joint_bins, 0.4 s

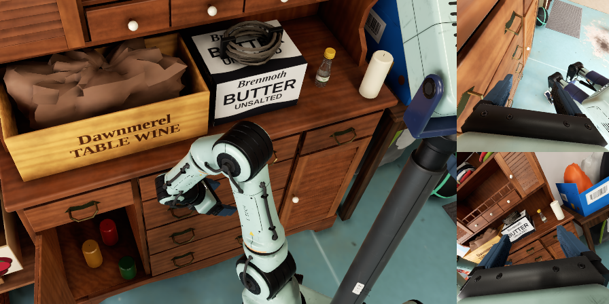R joints 0 -49 -2 133 64 46 111, 206 -131 995, 71 69 -14, 61 -70 -37, 94. L joints 68 -7 -8 139 53 62 24, 113 356 650, 56 -40 -72, -59 -81 -1, 80. Torso joints 150. Camera -551 139 1763, 58 19 -79, 39 -92 7

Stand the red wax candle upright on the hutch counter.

128 128 128 128 128 128 128 255 153 178 100 118 166 134 87 217 128
